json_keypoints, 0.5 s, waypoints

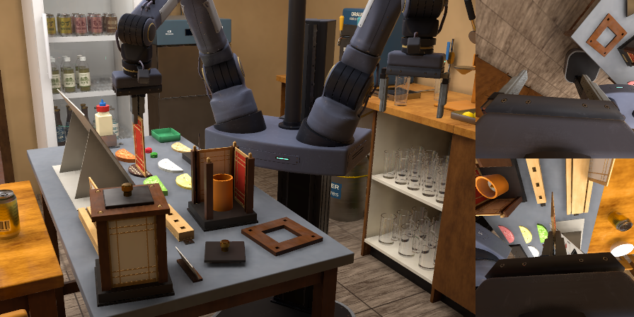R 481 -205 274, -14 -16 -98, 80 -60 -1, 2. L 320 421 338, 0 0 -100, 0 -100 0, 110. Base. Camera 1488 630 584, -84 -46 -31, -48 88 1
{"right": {"points": [497.5, -186.1, 390.8, 472.1, -198.7, 273.7, 490.0, -212.0, 273.4]}, "left": {"points": [320.7, 421.4, 457.8, 320.4, 356.4, 337.8, 320.4, 486.4, 337.8]}, "base": [0.0, 0.0, 0.000]}

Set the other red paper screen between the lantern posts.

{"right": {"points": [427.7, -57.8, 461.5, 404.0, -71.2, 344.2, 419.8, -83.9, 344.3]}, "left": {"points": [320.5, 421.5, 457.8, 320.4, 356.6, 337.8, 320.4, 486.6, 337.8]}}
